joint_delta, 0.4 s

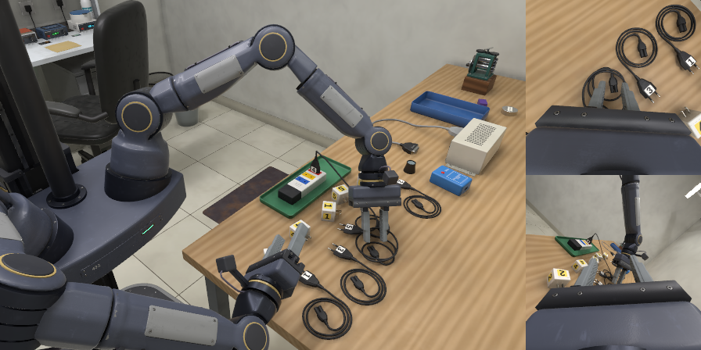R joints 7 78 28 72 53 63 -2, 507 148 167, -22 97 7, 67 9 74, 60. L joints 32 53 5 67 16 46 86, 610 368 45, 34 -43 -84, -78 -62 0, 29. Torso joints 512. Camera 778 -319 701, -47 66 -58, 82 58 -1

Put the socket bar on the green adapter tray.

L509414492515499575506500
